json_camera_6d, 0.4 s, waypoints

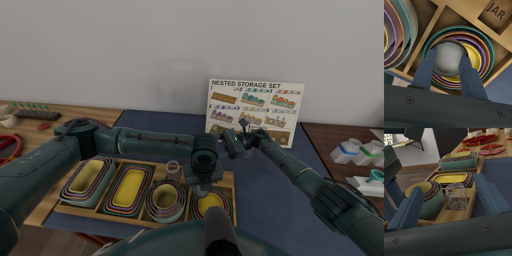R 55 72 568, -98 15 -14, -21 -67 71, 70. L 30 201 520, -1 73 69, 98 -14 16, 32. Base. Head 8 43. Camera 592, 0 -73 -68
{"right": {"position": [0.055, 0.072, 0.568], "rotation": [-0.008, -0.723, -0.690, -0.208, -0.674, 0.709], "gripper": 0.070}, "left": {"position": [0.030, 0.201, 0.520], "rotation": [-0.210, -0.674, 0.709, 0.978, -0.139, 0.158], "gripper": 0.032}, "base": [0.000, 0.000, 0.000], "head": [0.136, 0.752]}

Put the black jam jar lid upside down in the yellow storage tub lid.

{"right": {"position": [0.055, 0.073, 0.568], "rotation": [-0.009, -0.724, -0.690, -0.209, -0.674, 0.709], "gripper": 0.070}, "left": {"position": [0.064, 0.248, 0.520], "rotation": [-0.210, -0.673, 0.710, 0.978, -0.142, 0.155], "gripper": 0.041}, "base": [0.000, 0.000, 0.000], "head": [0.139, 0.752]}
